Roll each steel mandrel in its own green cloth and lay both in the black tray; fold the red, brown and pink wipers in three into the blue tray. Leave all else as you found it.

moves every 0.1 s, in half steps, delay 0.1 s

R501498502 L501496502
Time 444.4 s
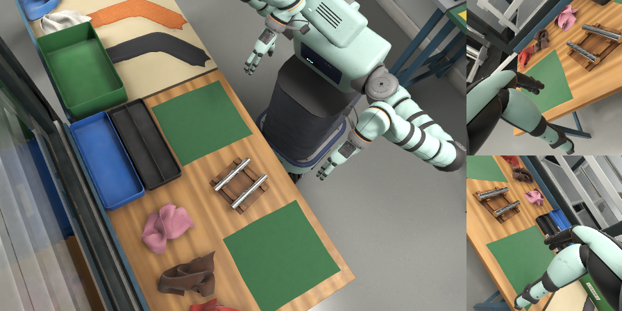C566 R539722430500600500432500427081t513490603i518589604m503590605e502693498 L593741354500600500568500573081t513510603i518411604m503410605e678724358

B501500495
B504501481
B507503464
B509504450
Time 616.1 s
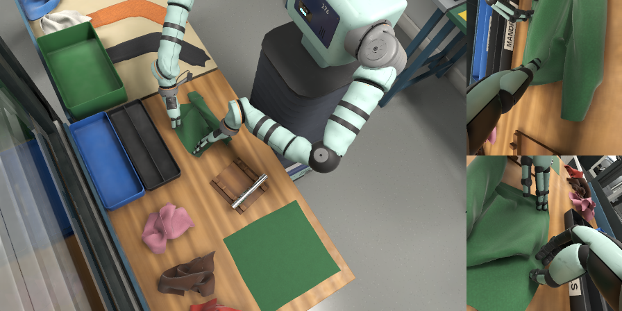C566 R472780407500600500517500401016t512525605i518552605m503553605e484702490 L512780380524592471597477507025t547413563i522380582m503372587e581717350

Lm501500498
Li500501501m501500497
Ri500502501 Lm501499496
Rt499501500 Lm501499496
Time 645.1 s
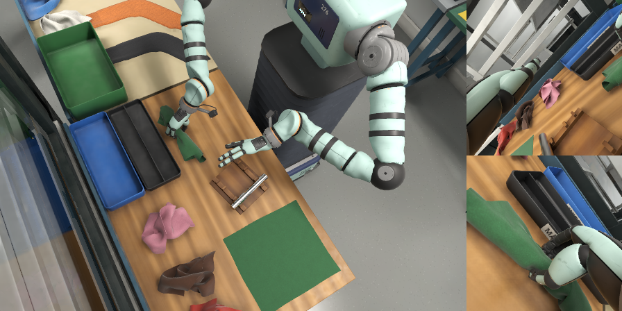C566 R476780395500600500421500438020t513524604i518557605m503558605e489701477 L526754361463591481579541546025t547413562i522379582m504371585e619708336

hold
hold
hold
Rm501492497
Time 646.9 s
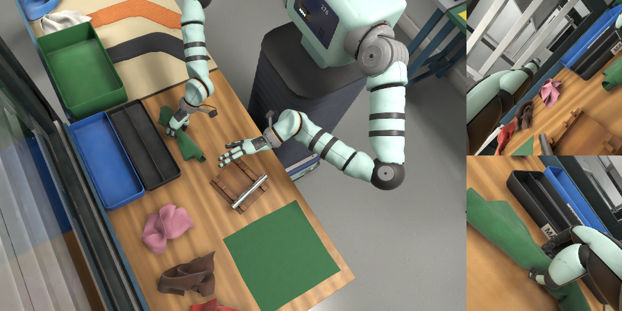C566 R476780395500600500421500438020t513524604i518556605m504557605e489701477 L526754361463591481579541546025t547413562i522379582m504371585e619708336

hold
R502494503
R502490503
R501484502
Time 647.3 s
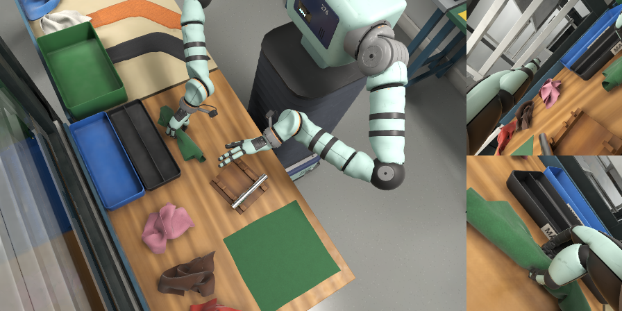C566 R476780396500600500421500438019t513524604i518556605m504557605e489701477 L526754361463591481579541546025t547413562i522379582m504371585e619708336

R501482502
R501480502
R502476503i499484495
R502474503
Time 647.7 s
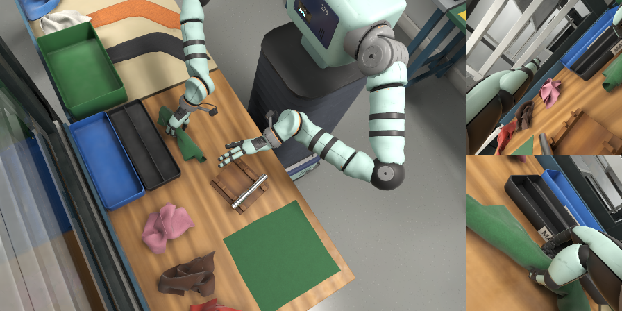C566 R476777395500600500421500438019t513525604i518556605m504557605e488700477 L526754361463591481579541546025t547413562i522379582m504371585e619708336

R501474502e495482496
R501482502
hold
hold
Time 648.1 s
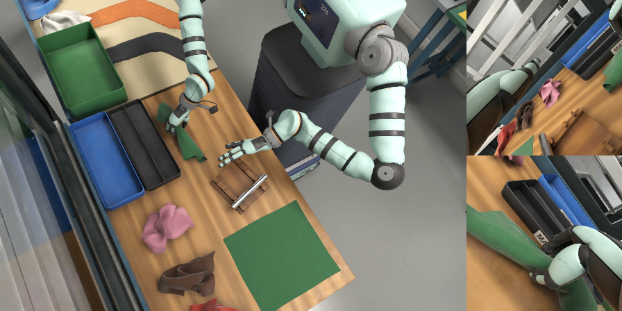C566 R476774395500600500421500438019t513525604i518556605m504556604e487697477 L526754361463591481579541546025t547413562i522379582m504371585e619708336

hold
hold
hold
hold
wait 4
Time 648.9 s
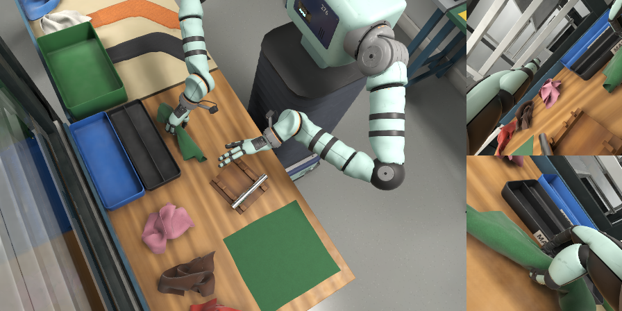C566 R476774395500600500421500438019t513525604i518556605m504556604e487697477 L526754361463591481579541546025t547413562i522379582m504371585e619708336

hold
hold
hold
hold
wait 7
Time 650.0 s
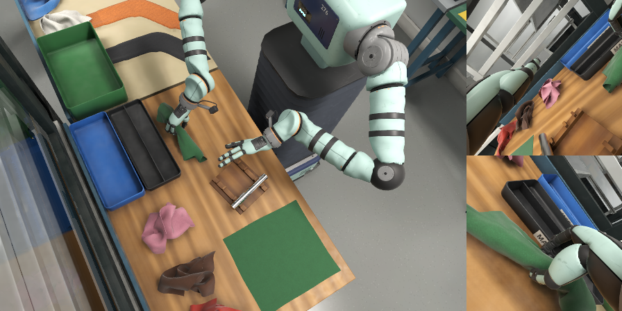C566 R476774395500600500421500438019t513525604i518556605m504556604e487697477 L526754361463591481579541546025t547413562i522379582m504371585e619708336

hold
hold
hold
hold
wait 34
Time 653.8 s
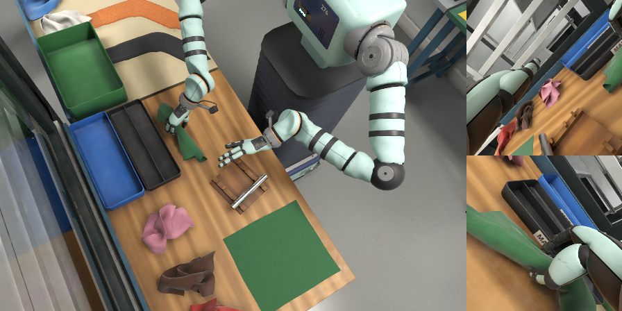C566 R476774395500600500421500438018t513525604i518556605m504556604e487697477 L526754361463591481579541546025t547413562i522379582m504371585e619708336

R500500504
R500506504
R501510502
R501512502
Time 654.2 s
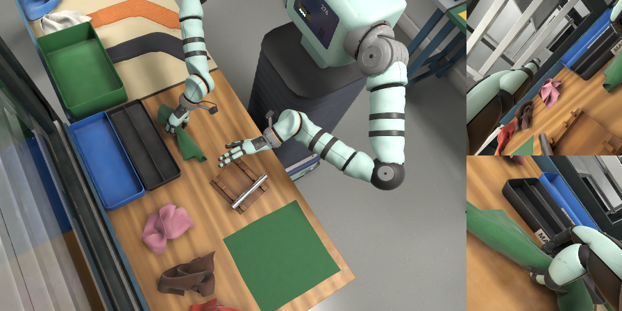C566 R476775396500600500421500438018t513525604i518556605m504556605e488698477 L526754361463591481579541546025t547413562i522379582m504371585e619708336

R502512503
R502510503
R501508502
R501508502t502522492
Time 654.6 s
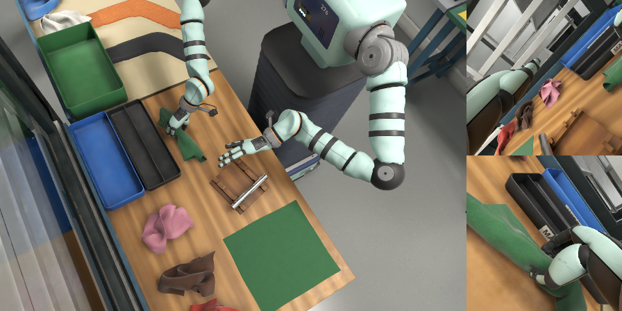C566 R476779395500600500421500438018t513525604i518556605m504557605e489700477 L526754361463591481579541546025t547413562i522379582m504371585e619708336

Rt502516495i500489496m500495498
Rt501504499i500497499m500499499
Rt500495501i500503500m499502500
Rt500494501
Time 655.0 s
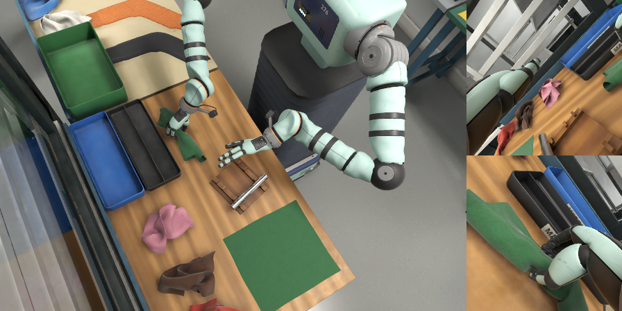C566 R476780395500600500421500438020t513524604i518556605m504558605e489701476 L526754361463591481579541546025t547413562i522379582m504371585e619708336

Ri500503500m500502500
Rt500496500i500503500m500502500
Rt500496500i500504500m500503500
hold
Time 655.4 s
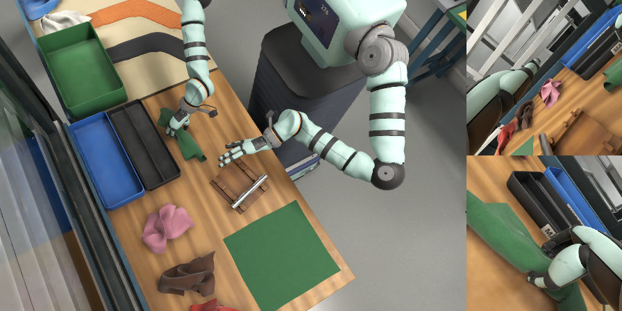C566 R476780395500600500421500438029t513518605i518560605m503560605e489701476 L526754361463591481579541546025t547413562i522379582m504371585e619708336

Rt500499500i500501500
Rt500498500i500502500m500503500
R502496503t500497500i500503500m500503500
R502494503i500502500
R501494502t500496500i500504500m500504500
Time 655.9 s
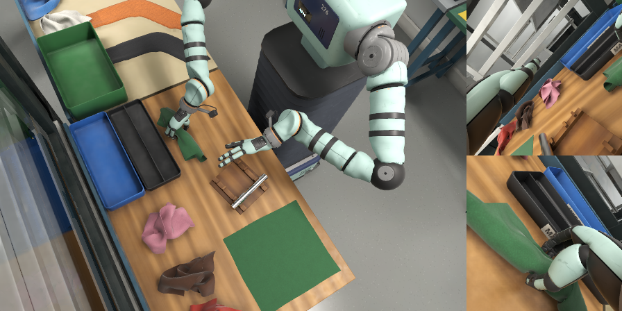C566 R476780395500600500421500438036t513515605i518564605m503564605e489701476 L526754361463591481579541546025t547413562i522379582m504371585e619708336

R502494499t500498500i500502500m500502500
R507496496t500495500i500504500m500504500
R509496492m500503500
R509496492
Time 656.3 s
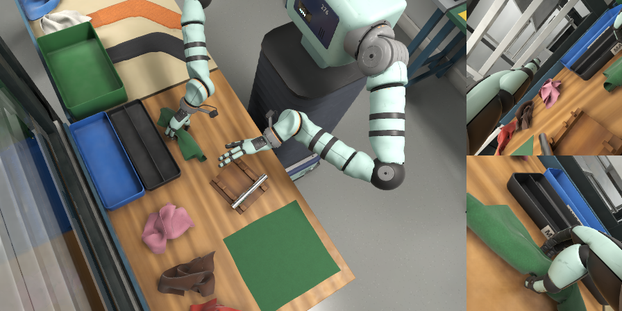C566 R476779395500600500421500438043t512512605i518567605m503567605e489701476 L526754361463591481579541546025t547413562i522379582m504371585e619708336

R509496492t500501500i500499500m500499500
R509498492
R508500493
R505500497
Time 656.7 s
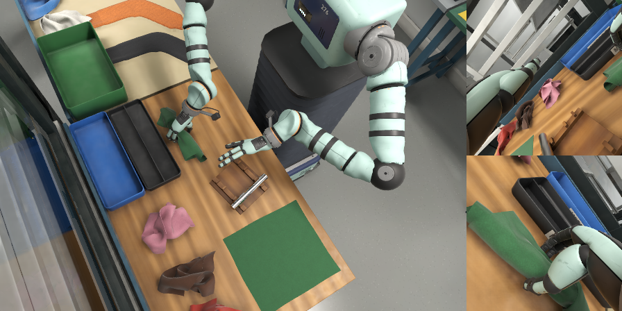C566 R478780392500600500421500438045t512510605i518568605m503568605e491702474 L526754361463591480579541546025t547413562i522379582m504371585e619708336

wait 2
Rt500503500i500498500m500498500
Rt500505500i500497500
Rt501515498i499490499m500495499
Rt502523494i499485497m500492498
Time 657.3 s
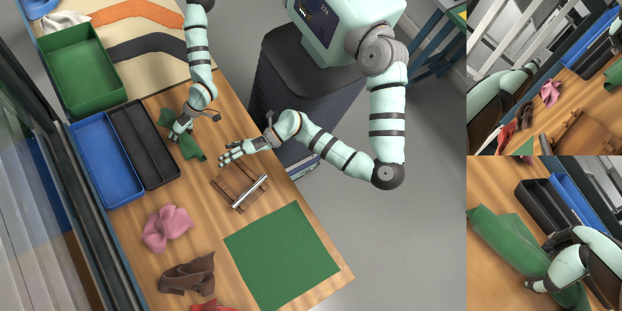C566 R479780392500600500421500438041t513513605i518566605m503566605e491702473 L526754361463591481579541546025t547413562i522379582m504371585e619708336

Rt502522494i500485497m500491498
Rt501512497i500492499
Rt500504500i500495500m500497501
Rt500501500i500497500m500498501
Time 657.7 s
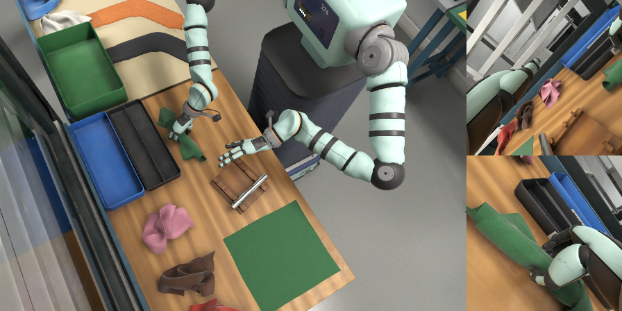C566 R479780392500600500421500438021t513525603i518558604m503560604e491702473 L526754361463591481579541546025t547413562i522379582m504371585e619708336

Rt500498501i500499500
Rt500502500i500497500m500497500
Rt500508498i500494498m500496499
Rt501511497i500492498m500495499
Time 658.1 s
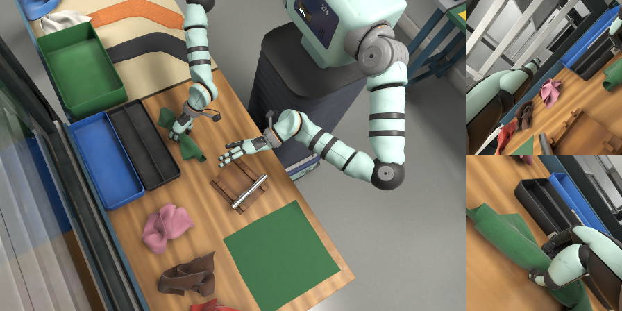C566 R479780392500600500421500438022t513523604i518557605m503558605e491702473 L526754361463591481579541546025t547413562i522379582m504371585e619708336

Rt500508498i500494499m500496499
Rt501514496i499490498m500494499
Rt502522492i499485495m501492497
Rt500501500i500499500m500499500
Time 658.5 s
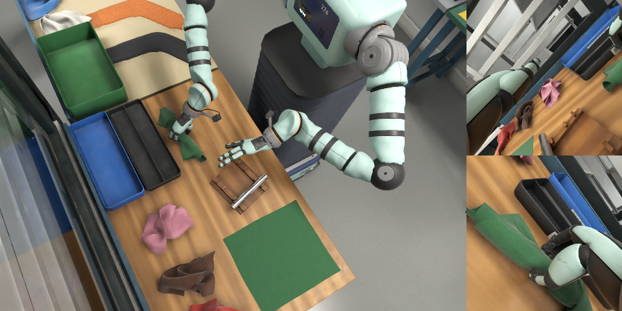C566 R479780392500600500421500438021t513523604i518556605m503557605e491702473 L526754361463591481579541546025t547413562i522379582m504371585e619708336

Rt501510498i500493498m500496499
Rt501519494i500487496m500493498
Rt502524492i499484495m501491497
hold
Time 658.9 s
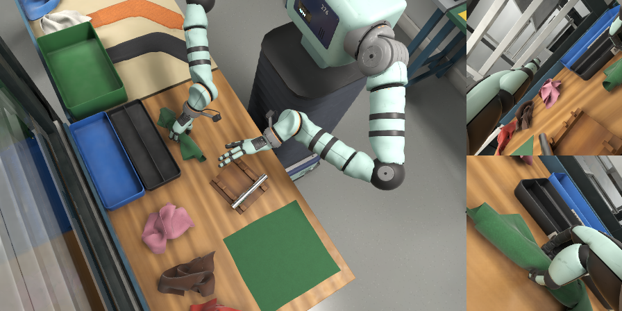C566 R479780392500600500421500438020t513523604i518556605m503557605e491702473 L526754361463591481579541546025t547413562i522379582m504371585e619708336

hold
Rt502523491m500491497
Rt502523491
hold
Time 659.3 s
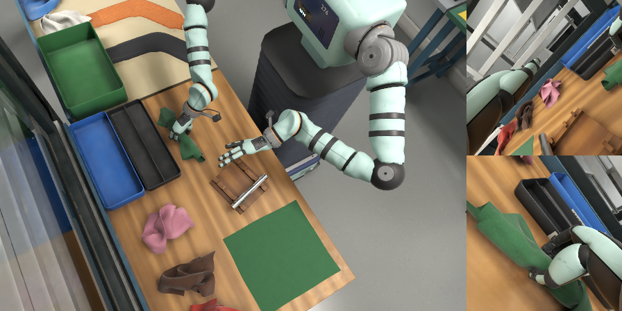C566 R479780392500600500421500438019t513524604i517556605m504557605e491702473 L526754361463591481579541546025t547413562i522379582m504371585e619708336

hold
hold
Ri500484494
hold
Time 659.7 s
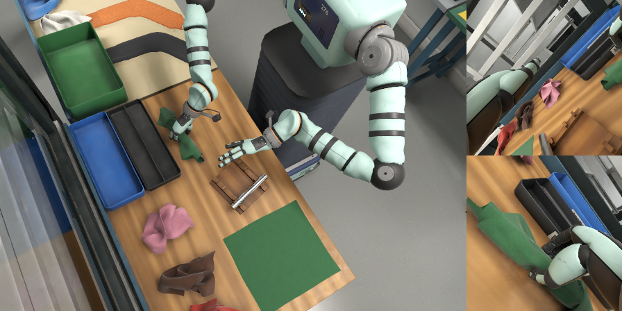C566 R479780392500600500421500438018t513525604i517556605m504556605e491702473 L526754361463591481579541546025t547413562i522379582m504371585e619708336

R501492502
Ri499484495
Rt502522492
Ri499485495
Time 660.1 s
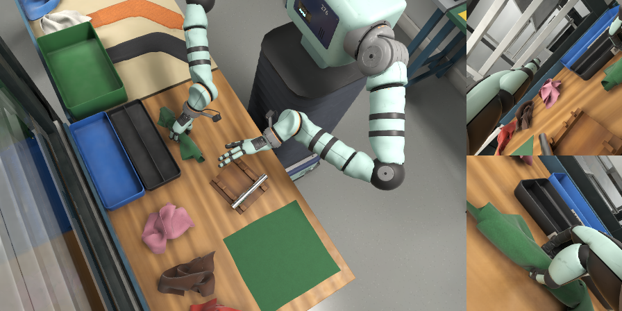C566 R479780391500600500421500438017t513525604i518555605m504556605e491702473 L526754361464591481579541546025t547413562i522379582m504371585e619708336

R500494504t502521492
R500492504t501520493i499486495
R502488503t501519494i499486496m500493498
R501484502i500487496
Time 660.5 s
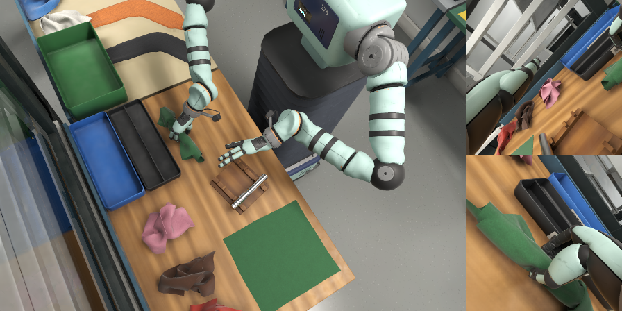C566 R479780392500600500421500438017t513525604i518555605m504555605e491702473 L526754361463591481579541546025t547413562i522379582m504371585e619708336

R501482502t501519494i500487496
R501478502t501518494
R502476503t501515495i499489497m500494498e493482497
R502476503t501513496i499490497m500495498
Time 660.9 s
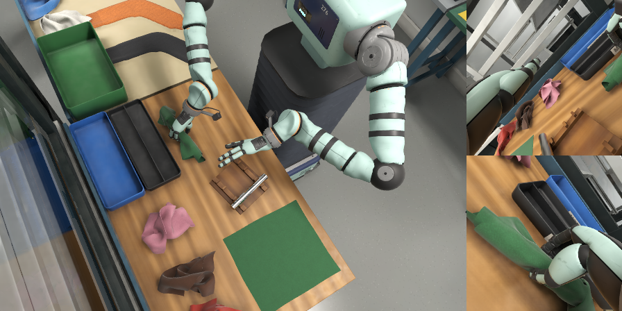C566 R479777392500600500421500438017t513525604i518555605m503555605e490701474 L526754361463591481579541546025t547413562i522379582m504371585e619708336

R502474503t501512497i499491498m500496499
R499478503t501511497
Ri500492498
Rt501509498m501497499
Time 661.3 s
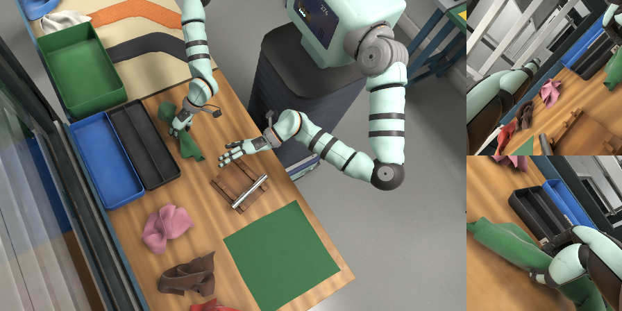C566 R479773392500600500421500438017t513525604i517555606m503554605e489697474 L526754361463591481579541546025t547413562i522379582m504371585e619708336

Rt500507498i500493498m501498499
Rt500506499i500494499
Rt500502499i500497499m499500500
R502496503t500504499m500499500
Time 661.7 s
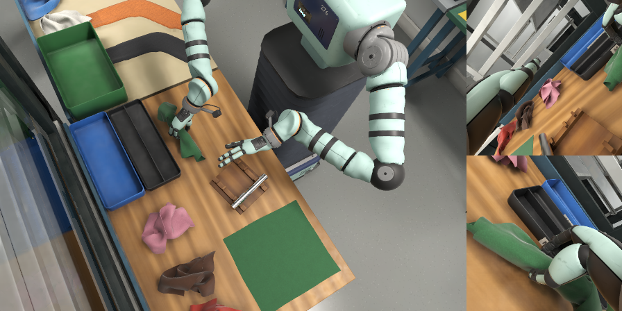C566 R479773392500600500421500438018t513524605i518555606m504554605e489697474 L526754361463591481579541546025t547413562i522379582m504371585e619708336

Rt500504499m500499500
R501496502t501508499i500494499m500497499
Rt501511497i500494498m500496498
R502500503t500499500i500501500m500501500
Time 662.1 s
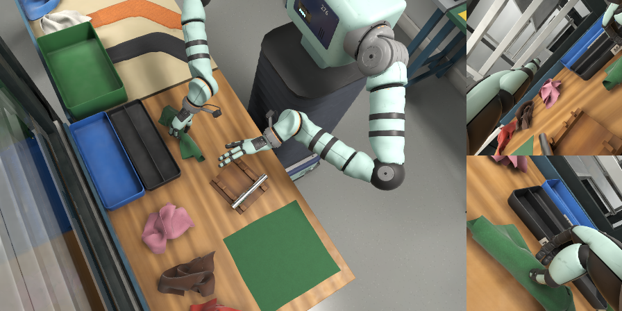C566 R479773392500600500421500438014t513526604i518552605m503553605e489697474 L526754361463591480579541546025t547413562i522379582m504371585e619708336

Rm500501501
Ri500504501
R501498502
hold
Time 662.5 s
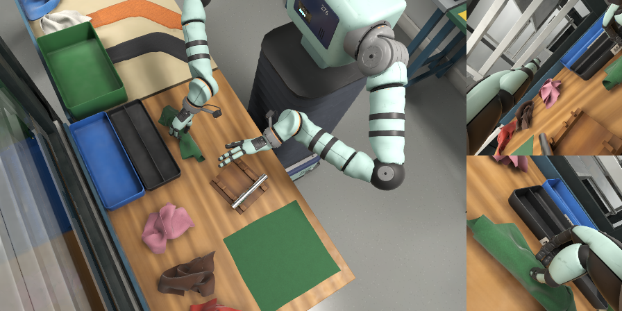C566 R479774392500600500421500438014t513526604i518553605m503553605e489698474 L526754361463591481579541546025t547413562i522379582m504371585e619708336

hold
hold
hold
hold
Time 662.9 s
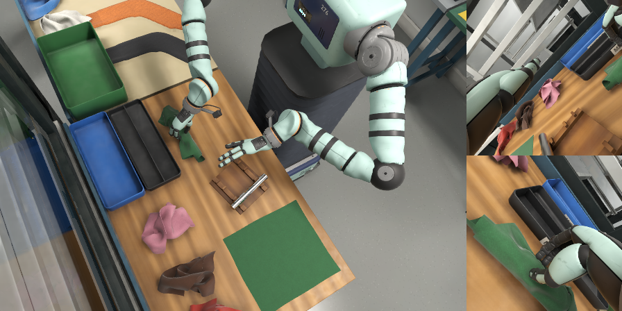C566 R479774392500600500421500438015t513526604i518554605m503553606e489698474 L526754361463591481579541546025t547413562i522379582m504371585e619708336

hold
Lt510508505i499505505m500502503
Lt519530520i498514514m500512511
Lt510555534i496524519m500523516
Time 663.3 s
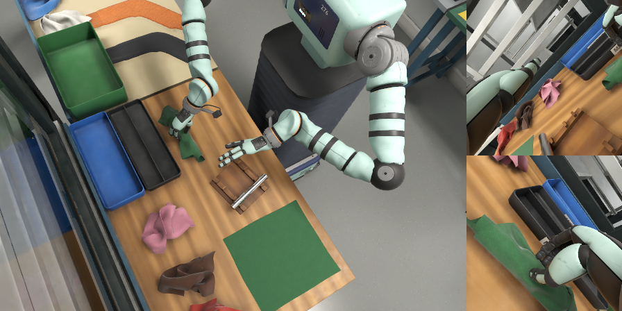C566 R479774392500600500421500438015t513526604i518554605m503553606e489698474 L526754361463591481579541546026t549414563i522381583m504371586e619708336

Lt479573537i496524516m500532515
Lt454570524i498518510m500524509
Lt459545509i499509504m500516504
Lt476525499
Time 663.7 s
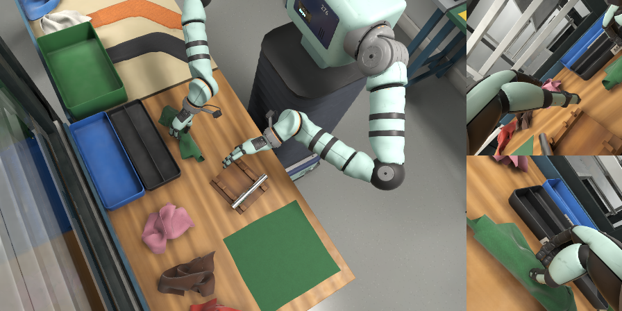C566 R479774392500600500421500438015t513526604i518554605m503553606e489698474 L526754361463591480579541546069t542486605i518407603m504403604e619708336

hold
Rt500499500i500501500m500501499 Lt493504498
R502492503 L498496504
R500488504t500497500i500503500m500503500 L493496504501502497500
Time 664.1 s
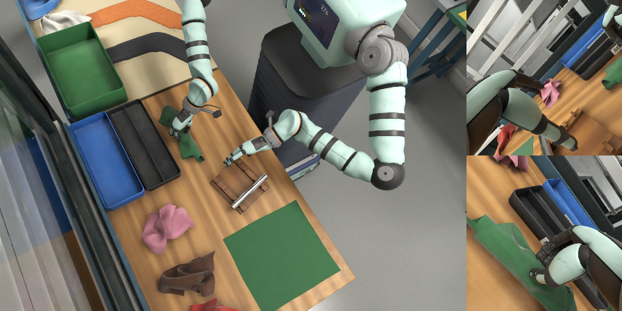C566 R479774392500600500421500438016t513525604i518554605m503553605e489698474 L526754361463591481579541546081t517510603i518411604m504410606e619708336

R499486503 L489496504502504496500t500501500
R502484503t500496500i500504500m500504500 L485498506504506495500
R500482504t500496500 L480498510506506494500
R499480505t500496500i500503500m500503500 L477498512506506494500t499500500
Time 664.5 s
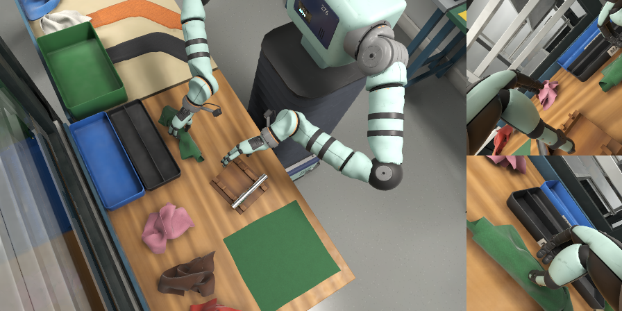C566 R479771392500600500421500438022t513522604i518557605m503557605e488696474 L523754362465592483581538544081t514511603i518411604m504410606e617707336

R499482505t500496500i500503500m500504500 L471498515505506492500
R498486508t500496500i500503500m500504500 L469500514507506491500
R494490513497496499500t500496500i500504500m500504500 L464500517508506493500
R491490517496494500500m500503500 L458502523508508493500
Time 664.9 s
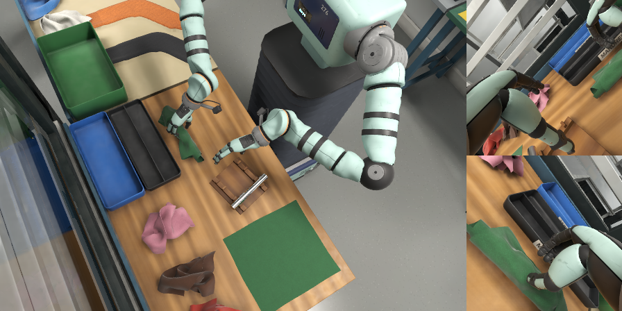C566 R478768393500600500421500438031t512518604i518561605m503561605e487694476 L517755364470595489585532542081t513511603i518411604m504410606e610707336

R487492522496492500500t500496500i500504500m500504500 L454506525508508490500
R485492523495488499500 L451508527508506490500e442498509
R484492524495488499500t500495500i500504500m500504500 L451510527508506490500
R484494524495488499500t500497500 L453510526508506490500
